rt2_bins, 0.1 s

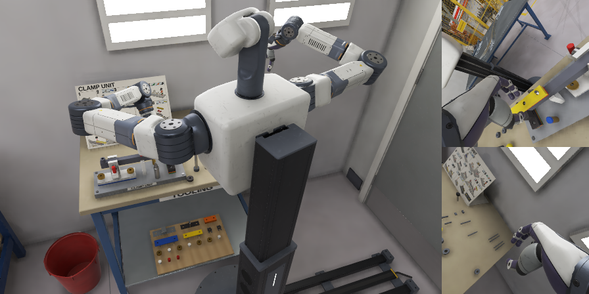R 449 -401 386, 0 -1 -100, 99 17 0, 36, tips 15 21 124, 24 72 125, 6 72 125, -10 40 66, -22 39 59. L 461 138 169, -6 -20 -98, 96 -28 0, 35, tips 15 -21 124, 24 -71 125, 6 -72 125, -10 -40 66, -21 -39 60. Base. Camera -554 495 1015, 64 -43 -63, -55 -84 2

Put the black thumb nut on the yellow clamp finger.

0 128 128 128 128 128 128 160 128 128 128 128 128 128 128 128 128 128 128 128 128 128 128 128 128 129 128 128 128 161 128 128 128 128 128 128 128 128 128 128 128 128 128 128 128 128 128 128
